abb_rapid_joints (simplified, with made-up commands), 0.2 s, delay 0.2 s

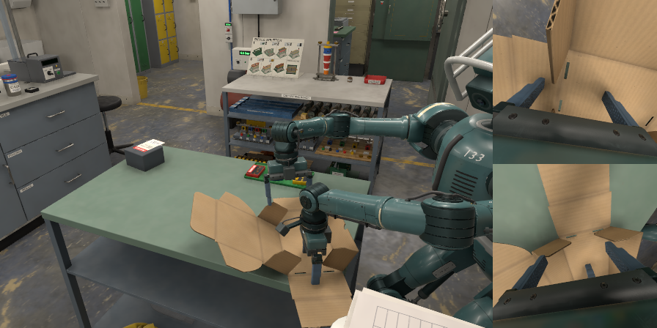R joints 87 22 -73 70 -89 100 -42, 545 -99 103, -6 14 -99, -100 -1 6, 110. L joints 101 21 -112 81 -76 74 -126, 519 92 15, 0 0 -100, -3 -100 0, 110. Torso joints 252. Base. Camera 729 842 706, -5 -89 -45, -100 7 -3
T_ROB_R: MoveAbsJ [87.3,21.8,-73.4,69.6,-89.5,100.2,-41.8], v10, fine, tool0;
T_ROB_R: g_MoveTo 110.0;
T_ROB_L: MoveAbsJ [101.5,20.6,-112.4,80.6,-75.8,74.2,-125.8], v10, fine, tool0;
T_ROB_L: g_MoveTo 109.5;
Set_torso [251.9];
Set_base [0.0,0.0,0.0];

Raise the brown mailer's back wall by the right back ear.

T_ROB_R: MoveAbsJ [85.7,24.3,-72.8,75.9,-85.9,102.7,-37.2], v150, fine, tool0;
T_ROB_L: MoveAbsJ [100.3,19.9,-113.1,79.5,-76.3,73.6,-125.7], v40, fine, tool0;
T_ROB_L: g_MoveTo 110.0;
Set_torso [250.6];
Set_base [-0.1,0.1,0.0];
